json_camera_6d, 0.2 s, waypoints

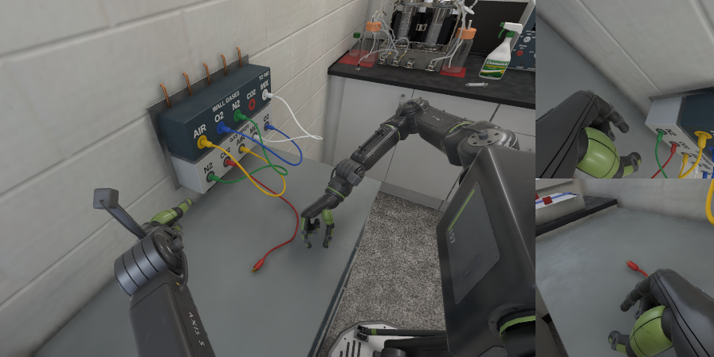R 136 178 756, 3 100 -7, -100 3 2, 17, tips 15 24 124, 15 69 125, 7 44 74, -10 40 66, -21 39 59. L -180 61 560, 29 -42 86, 77 -43 -47, 17, tips 15 -24 124, 15 -69 125, 7 -43 74, -10 -40 66, -21 -39 59. Base. Camera 694, -4 -75 -66
{"right": {"position": [0.136, 0.178, 0.756], "rotation": [-0.022, -0.068, -0.997, -0.999, 0.031, 0.020], "gripper": 0.017, "thumb": [0.015, 0.024, 0.124], "index": [0.015, 0.069, 0.125], "middle": [0.007, 0.044, 0.074], "ring": [-0.010, 0.040, 0.066], "little": [-0.021, 0.039, 0.059]}, "left": {"position": [-0.180, 0.061, 0.560], "rotation": [-0.563, -0.802, -0.200, 0.773, -0.426, -0.469], "gripper": 0.017, "thumb": [0.015, -0.024, 0.124], "index": [0.015, -0.069, 0.125], "middle": [0.007, -0.043, 0.074], "ring": [-0.010, -0.040, 0.066], "little": [-0.021, -0.039, 0.059]}, "base": [0.000, 0.000, 0.000]}

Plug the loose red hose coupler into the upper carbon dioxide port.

{"right": {"position": [0.124, 0.181, 0.753], "rotation": [-0.060, -0.069, -0.996, -0.998, -0.004, 0.060], "gripper": 0.017, "thumb": [0.015, 0.025, 0.124], "index": [0.015, 0.069, 0.126], "middle": [0.007, 0.044, 0.074], "ring": [-0.010, 0.041, 0.065], "little": [-0.022, 0.040, 0.058]}, "left": {"position": [-0.180, 0.061, 0.561], "rotation": [-0.563, -0.802, -0.200, 0.773, -0.426, -0.470], "gripper": 0.017, "thumb": [0.015, -0.024, 0.124], "index": [0.015, -0.069, 0.125], "middle": [0.007, -0.043, 0.074], "ring": [-0.010, -0.041, 0.065], "little": [-0.021, -0.039, 0.059]}, "base": [0.000, 0.000, 0.000]}
